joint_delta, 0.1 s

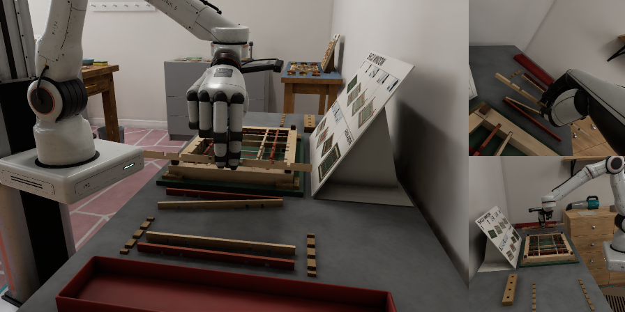R joints -13 13 110 -83 77 90, 622 -74 75, 9 -28 -96, 36 -89 29, 1, tips 22 56 175, 33 79 177, 9 78 177, -14 61 79, -31 59 72. Torso joints 380. Camera 929 -645 314, -43 84 -34, 89 46 0

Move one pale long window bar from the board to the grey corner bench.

R557529431580435422499t501512496i499493498m499493497r500500500l501500500
